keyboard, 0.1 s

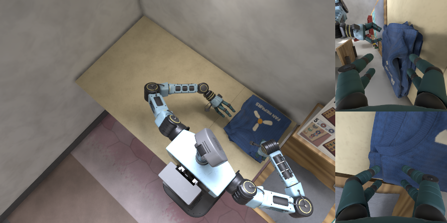R 408 1617 308, 6 99 12, 41 -13 90, 43, tips 18 -30 131, 19 30 131, -19 30 131, -19 -30 131. L 222 1576 531, 69 40 -60, -30 92 26, 74, tips 18 45 131, 19 -45 131, -19 -45 131, -19 45 131. Base. Camera 1700, -9 94 33, 100 9 0

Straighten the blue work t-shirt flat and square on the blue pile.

R> f1 L> d5 f2 w3 x6 thumb 0 -2 0 index 0 3 0 middle 0 3 0 ring 0 -2 0
